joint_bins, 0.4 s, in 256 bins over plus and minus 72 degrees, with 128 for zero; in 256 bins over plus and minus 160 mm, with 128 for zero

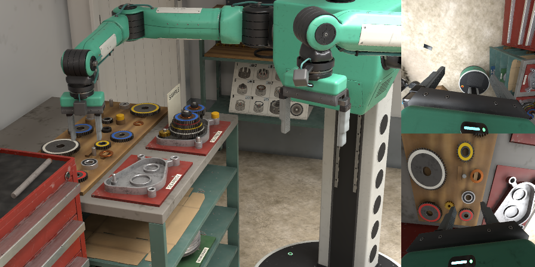R joints 93 66 -95 89 -89 88 -10, 604 -479 107, 0 -1 -100, -56 83 -1, 60. L joints 115 35 -101 76 -71 98 -139, 675 236 307, 0 0 -100, 0 -100 0, 110. Torso joints 602. Base. Camera 1765 771 836, -74 -55 -40, -58 81 -3

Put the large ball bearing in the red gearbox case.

121 127 127 128 125 121 128 138 128 128 128 128 128 128 128 255 128 128 128 128
